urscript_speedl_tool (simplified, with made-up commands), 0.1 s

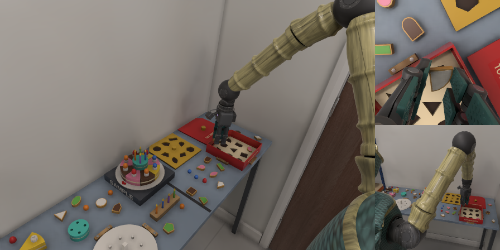R 205 629 908, 0 100 0, -8 0 100, 28. Base. Camera 714, 5 53 84, 100 -10 0

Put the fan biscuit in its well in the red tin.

speedl(in_tool([-0.105, 0.167, 0.004, 0.00, 0.00, 1.57]), a=5)
rq_move(255)
set_base([0.000, 0.000, 0.00])
